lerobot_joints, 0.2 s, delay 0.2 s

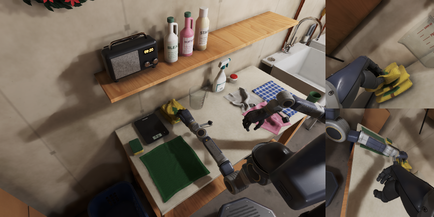R joints 37 62 -76 112 72 -76 -8, 386 -11 152, 0 0 -100, 26 96 0, 26, tips 15 26 124, 21 67 125, 4 67 125, -13 68 122, -28 70 109. L joints 3 18 6 73 -71 -7 69, 681 305 78, 75 20 -62, -60 -17 -78, 0, tips 15 -40 124, 22 -53 126, 3 -52 126, -12 -47 122, -28 -49 109. Torso joints 616. Base. Camera -140 632 1055, 67 -17 -72, -29 -96 -5
{"right_j1.pos": 37.1, "right_j2.pos": 61.6, "right_j3.pos": -75.7, "right_j4.pos": 112.3, "right_j5.pos": 72.0, "right_j6.pos": -75.9, "right_j7.pos": -7.5, "right_grip.pos": 27, "right_thumb_x.pos": 15.1, "right_thumb_y.pos": 26.2, "right_thumb_z.pos": 124.3, "right_index_x.pos": 21.3, "right_index_y.pos": 66.9, "right_index_z.pos": 124.9, "right_middle_x.pos": 3.7, "right_middle_y.pos": 67.0, "right_middle_z.pos": 125.4, "right_ring_x.pos": -12.7, "right_ring_y.pos": 67.7, "right_ring_z.pos": 121.5, "right_little_x.pos": -27.6, "right_little_y.pos": 70.1, "right_little_z.pos": 109.5, "left_j1.pos": 3.3, "left_j2.pos": 18.1, "left_j3.pos": 5.7, "left_j4.pos": 73.0, "left_j5.pos": -70.8, "left_j6.pos": -7.0, "left_j7.pos": 69.2, "left_grip.pos": 0, "left_thumb_x.pos": 15.1, "left_thumb_y.pos": -39.5, "left_thumb_z.pos": 124.2, "left_index_x.pos": 22.3, "left_index_y.pos": -52.5, "left_index_z.pos": 126.1, "left_middle_x.pos": 3.5, "left_middle_y.pos": -52.1, "left_middle_z.pos": 126.0, "left_ring_x.pos": -12.5, "left_ring_y.pos": -46.8, "left_ring_z.pos": 121.7, "left_little_x.pos": -27.7, "left_little_y.pos": -49.1, "left_little_z.pos": 109.5, "t1.pos": 615.8, "forward.pos": 0.0, "left.pos": 0.0, "turn_left.pos": 0.0}

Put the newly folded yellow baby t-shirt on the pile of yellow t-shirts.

{"right_j1.pos": 37.1, "right_j2.pos": 61.6, "right_j3.pos": -75.7, "right_j4.pos": 112.2, "right_j5.pos": 72.0, "right_j6.pos": -75.9, "right_j7.pos": -7.5, "right_grip.pos": 27, "right_thumb_x.pos": 15.1, "right_thumb_y.pos": 26.2, "right_thumb_z.pos": 124.3, "right_index_x.pos": 21.3, "right_index_y.pos": 66.9, "right_index_z.pos": 124.9, "right_middle_x.pos": 3.7, "right_middle_y.pos": 67.0, "right_middle_z.pos": 125.4, "right_ring_x.pos": -12.7, "right_ring_y.pos": 67.7, "right_ring_z.pos": 121.5, "right_little_x.pos": -27.6, "right_little_y.pos": 70.1, "right_little_z.pos": 109.5, "left_j1.pos": 3.2, "left_j2.pos": 17.3, "left_j3.pos": 5.6, "left_j4.pos": 72.7, "left_j5.pos": -70.2, "left_j6.pos": -7.3, "left_j7.pos": 69.0, "left_grip.pos": 0, "left_thumb_x.pos": 19.5, "left_thumb_y.pos": -73.6, "left_thumb_z.pos": 106.5, "left_index_x.pos": 18.8, "left_index_y.pos": -31.4, "left_index_z.pos": 115.9, "left_middle_x.pos": 4.8, "left_middle_y.pos": -40.7, "left_middle_z.pos": 119.6, "left_ring_x.pos": -12.5, "left_ring_y.pos": -46.8, "left_ring_z.pos": 121.6, "left_little_x.pos": -27.7, "left_little_y.pos": -49.1, "left_little_z.pos": 109.5, "t1.pos": 615.8, "forward.pos": 0.0, "left.pos": 0.0, "turn_left.pos": 0.0}
